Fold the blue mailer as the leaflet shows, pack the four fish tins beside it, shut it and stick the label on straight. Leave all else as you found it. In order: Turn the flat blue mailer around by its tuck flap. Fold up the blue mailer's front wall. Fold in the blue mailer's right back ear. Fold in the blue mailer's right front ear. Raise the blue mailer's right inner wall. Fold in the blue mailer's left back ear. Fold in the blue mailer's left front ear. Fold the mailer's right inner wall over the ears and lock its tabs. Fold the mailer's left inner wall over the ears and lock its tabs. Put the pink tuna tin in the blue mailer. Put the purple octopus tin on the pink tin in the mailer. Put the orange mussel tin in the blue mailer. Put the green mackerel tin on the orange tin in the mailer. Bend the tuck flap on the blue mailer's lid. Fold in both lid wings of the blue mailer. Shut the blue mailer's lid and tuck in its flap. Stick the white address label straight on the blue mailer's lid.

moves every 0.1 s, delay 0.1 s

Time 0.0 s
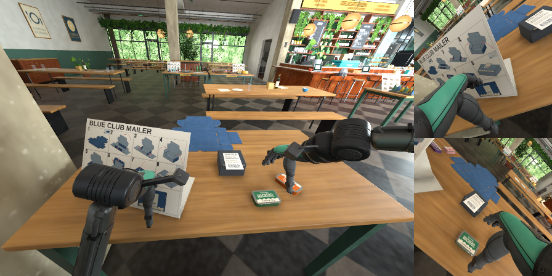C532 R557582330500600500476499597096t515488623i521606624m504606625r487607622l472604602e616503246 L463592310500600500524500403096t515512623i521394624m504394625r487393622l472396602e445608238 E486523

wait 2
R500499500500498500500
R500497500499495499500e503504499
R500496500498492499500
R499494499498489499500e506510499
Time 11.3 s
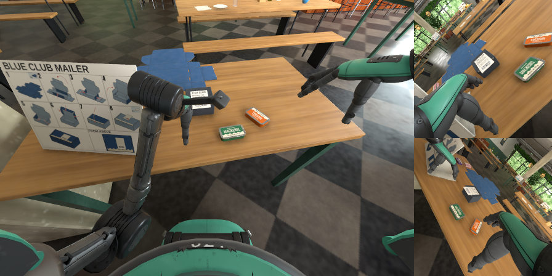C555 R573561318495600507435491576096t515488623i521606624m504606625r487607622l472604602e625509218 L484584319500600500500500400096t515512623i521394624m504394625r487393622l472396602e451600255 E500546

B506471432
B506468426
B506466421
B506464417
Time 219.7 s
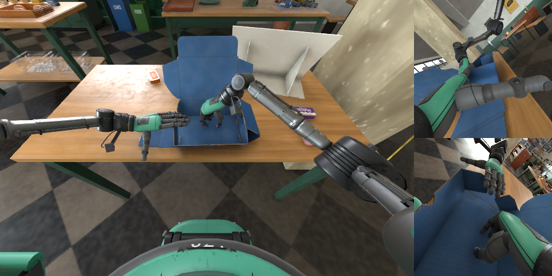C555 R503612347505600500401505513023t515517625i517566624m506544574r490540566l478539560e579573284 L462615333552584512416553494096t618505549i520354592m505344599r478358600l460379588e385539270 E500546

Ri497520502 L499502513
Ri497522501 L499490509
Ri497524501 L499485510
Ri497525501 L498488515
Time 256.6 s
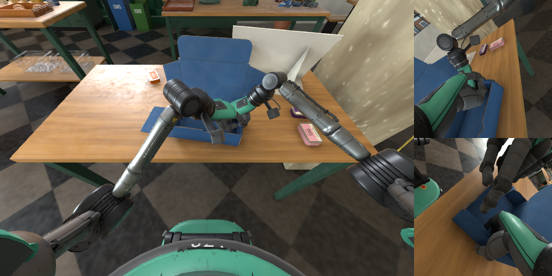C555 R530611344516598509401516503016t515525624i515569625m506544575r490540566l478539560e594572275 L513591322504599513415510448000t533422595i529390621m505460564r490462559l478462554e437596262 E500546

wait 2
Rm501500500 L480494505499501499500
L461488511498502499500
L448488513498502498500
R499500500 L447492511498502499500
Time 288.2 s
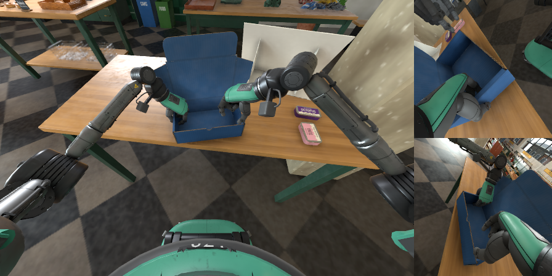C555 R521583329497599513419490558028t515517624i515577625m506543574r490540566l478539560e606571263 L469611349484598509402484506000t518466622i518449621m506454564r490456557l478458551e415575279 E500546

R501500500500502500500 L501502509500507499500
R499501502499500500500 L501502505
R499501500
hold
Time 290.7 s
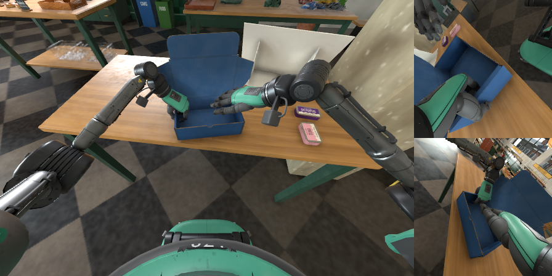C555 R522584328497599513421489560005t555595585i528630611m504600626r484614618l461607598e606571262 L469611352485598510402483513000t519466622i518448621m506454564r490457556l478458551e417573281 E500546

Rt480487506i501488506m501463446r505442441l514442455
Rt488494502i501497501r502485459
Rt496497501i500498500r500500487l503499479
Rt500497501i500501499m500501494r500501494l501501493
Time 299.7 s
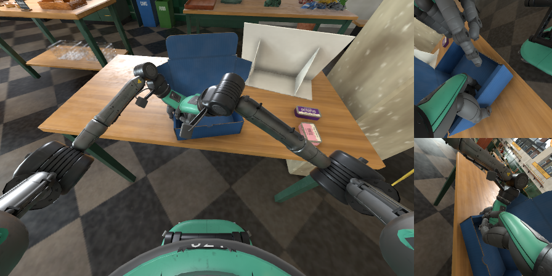C555 R487589327501599517424490564000t533578595i529609622m505540564r490538559l478538555e578579278 L469612351486598511402485513017t515476624i515431626m506457575r490460566l479461560e417574280 E500546

hold
hold
R517486499 Lt500504500i500496500
R535474500 L500497500t500508500i500493500
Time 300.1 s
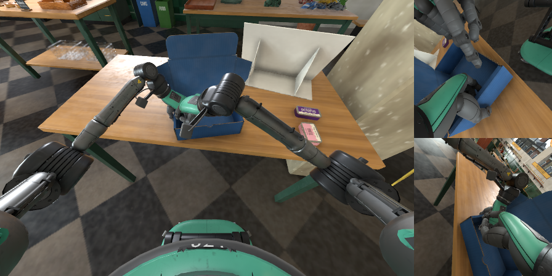C555 R489588327501599517424490564000t533578595i529609622m505540564r490538559l478538555e579579278 L470612351486598511402485513018t515476624i515430626m506456575r490460566l479461560e417574280 E500546

R548470505499498500500 L500482500t500507500
R551478511497496500500 L500466500
R552485519495495500500 L500457500e501489509
R551491524495494500500 L498456499500499500500
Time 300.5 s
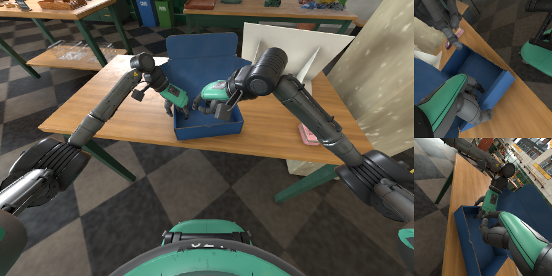C555 R508578331501599514421492561000t533578595i529609622m505540564r490538559l478538555e592573275 L469601351486598511402485513028t515483624i515424626m506456575r490460566l479461560e416571282 E500546

R551493526494493500500 L494458495499493499500
R551494527494493500500 L487461490499487497500
R551494526494493500500 L481470484498481496500
R550494526495493499500 L477479481498477495500
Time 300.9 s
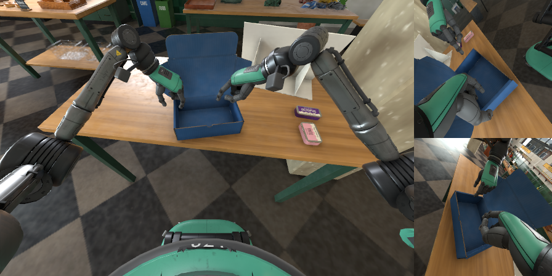C555 R526576340500600507416496554000t533578595i529609622m505540564r490538559l478538555e598569273 L466586348487599509401487502028t515483624i515423626m506456575r490460566l479461560e413568282 E500546

R550494526495493499500 L476484479498475494500
R547494525495493500500 L476485479498475494500
R531496516497495500500 L476486479498475495500
L476486480498475495500e479505472
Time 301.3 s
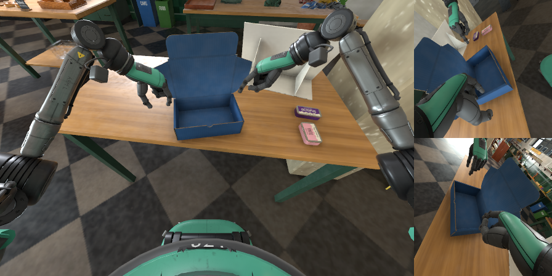C555 R546574350499600500411499545000t533578595i529609622m505540564r490538559l478538555e601563275 L456579339494600503407495465028t515483624i515423626m506456575r490460566l479461560e400571270 E500546

L476486479498476495500
L477486480498477495500
L485491487499485497500
L494496495
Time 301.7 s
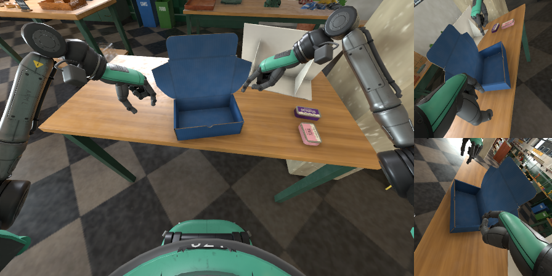C555 R546574351500600500411500545000t533578595i529609622m505540564r490538559l478538555e601563275 L448574332500600500421500439028t515483624i515423626m506456575r490460566l479461560e393573260 E500546

hold
L501500500499500500500
L500500500
hold
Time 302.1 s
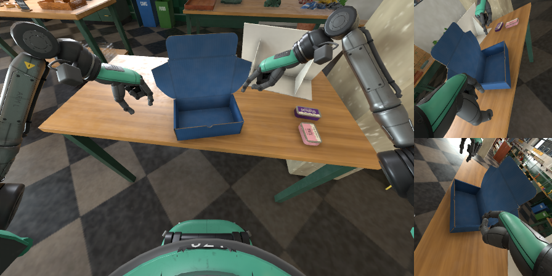C555 R546574351500600500411500545000t533578595i529609622m505540564r490538559l478538555e601563275 L448574331500600500422500438028t515483624i515423626m506456575r490460566l479461560e392573259 E500546

hold
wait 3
Rt500498502i499500500m500500501
Rt499484516i497499501m500498512r500498504l500499501
Rt494457530i495498502m500510541r500496524l501495514
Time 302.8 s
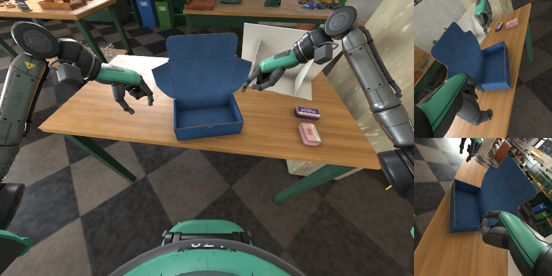C555 R546574351500600500411500545000t533574599i528609622m505539567r490537560l478537555e601563275 L448574332500600500422500438028t515483624i515423626m506456575r490460566l479461560e392573259 E500546

Rt489431527i494497502m499541556r498525557l500505540
Rt486429513i495497502m499565545r497556557l496540551
Rt487450500m499555520r498569534l495572530
Rt492475496r500541507l495556508
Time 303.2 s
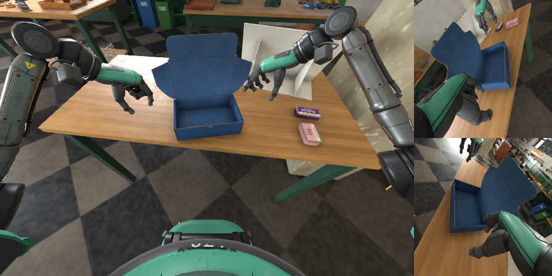C555 R546574351500600500411500545089t518497626i521606624m504596626r488585624l477574610e601563275 L448574332500600500421500438028t515483624i515423626m506456575r490460566l479461560e392573259 E500546

Rm500510499r500519498
Rr500509498l498509496
R503500499t500503501i500498501m500499500r499501499l499501500
R518505495500497500500t500505501i500495501m500495500r500496500l500499501
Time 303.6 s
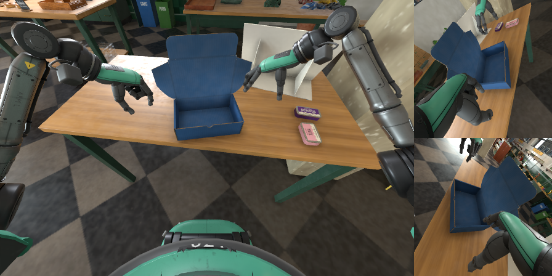C555 R546574351500600500411500545096t515489623i521604625m504605625r488605622l472602603e601563275 L448574332500600500421500438028t515483624i515423626m506456575r490460566l479461560e392573259 E500546

R536512490500494500500t500508501r500495500l500498501
R548517486500492500500i500495500m500495500r500496500l500497502
R551518485500491500500t500502500i500499500m499500500r500497500
R551517485499491500500t500509501i500496500m500497500l500499500
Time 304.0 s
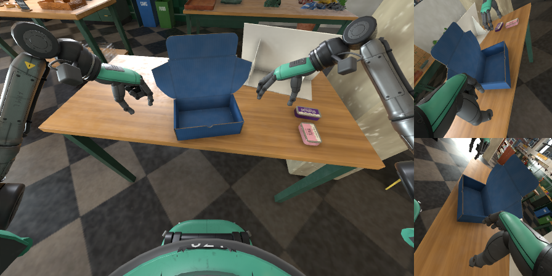C555 R563580346500600501407500536087t515497624i521597626m504600625r488598622l472598606e608563267 L448574332500600500421500438028t515483624i515423626m506456575r490460566l479461560e392573259 E500546

R551517486499491500500t499500500i500500499m500499500
R550517486500491500500t500506501i500498500m500498500
R550518486500491500500t500496499i500501500m500498500l501499501
R550518486499491500500
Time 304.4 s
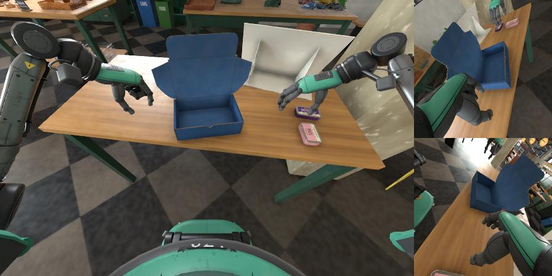C555 R583587341500600500403500524081t515501625i521596626m504598625r488597622l472597606e614562259 L448574332500600500421500438028t515483624i515423626m506456575r490460566l479461560e392573259 E500546

R550518486499492500500l500499501
R544524488500493499500l500501500
R536529490500494499500
R521522494
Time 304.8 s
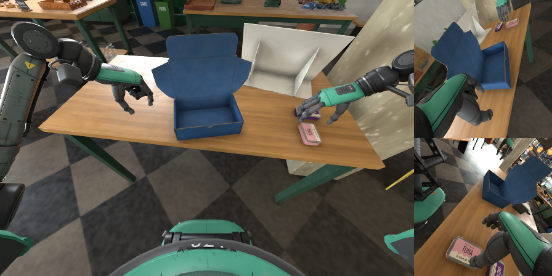C555 R601597336500600500401500514085t515497624i521596626m504597625r488597622l472597606e616561255 L448574332500600500421500438028t515483624i515423626m506456575r490460566l479461560e392573259 E500546

R508509497500498500500
hold
hold
R500500500
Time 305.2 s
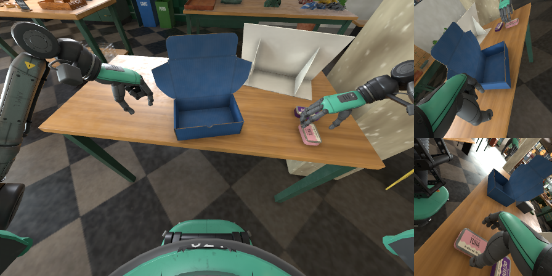C555 R603599335500600500401500512085t515497624i521596626m504597625r488597622l472598606e616561255 L448574332500600500421500438028t515483624i515423626m506456575r490460566l479461560e393573259 E500546

R501506501
R502518501500498500500
R502528501500497500500
R502533501e496506502
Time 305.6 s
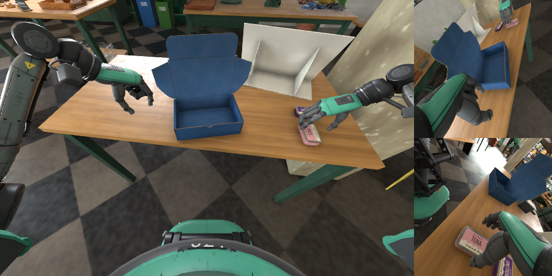C555 R604605336500600500401500510085t515497624i521596626m504597625r488597622l472598606e615563256 L448574332500600500421500438028t515483624i515423626m506456575r490460566l479461560e392573259 E500546

R501527500
R501514500
R500504500
hold
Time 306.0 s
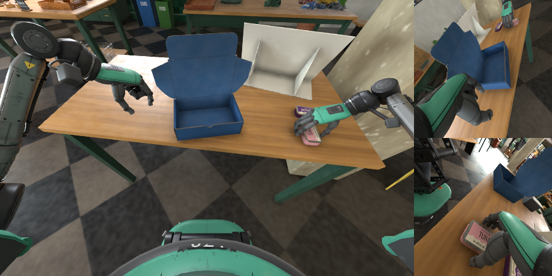C555 R604613336500600500400500509085t515497624i521596626m504597625r488597622l472598606e614564256 L448574332500600500421500438028t515483624i515423626m506456575r490460566l479461560e392573259 E500546

hold
Rt500506500i500496500m500495500r500496500l500498501
hold
Rt500506500i500496500m500495500r500496500l500498501
Rt500506500i500496500m500495500r500495500l500496501
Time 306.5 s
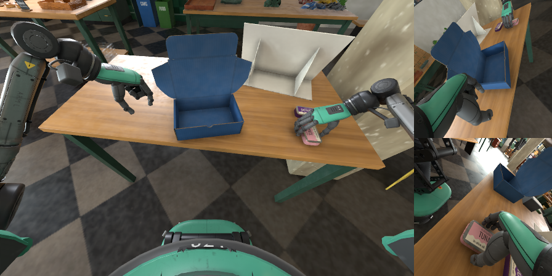C555 R604613336500600500400500509074t515503624i521592626m504592625r488593622l472596607e614564256 L448574332500600500421500438028t515483624i515423626m506456575r490460566l479461560e392573259 E500546

Rt500506500i500496500m500495500l500496502
Rt500505500i500496500m500495500r500495500
Rt500505500i500496500m500495500r500495500l500494501
Rt500505500i500496500m500495500r500495500l500492501
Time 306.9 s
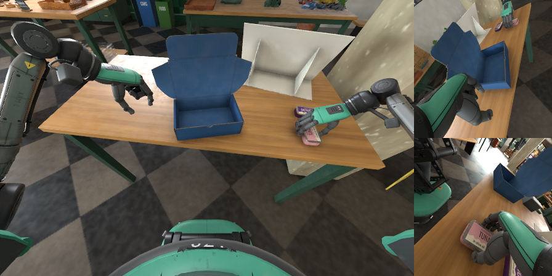C555 R604612336500600500400500509062t515509624i521587626m504586625r488587622l472590609e614564256 L448574332500600500421500438028t515483624i515423626m506456575r490460566l479461560e392573259 E500546

Rt500505500i500496500m500495500r500495500
Rt500499500i500496500m500495500r500495500l500494500
Ri500496500m500499500r500495500l500495500
Ri500495500r500495500l500495500
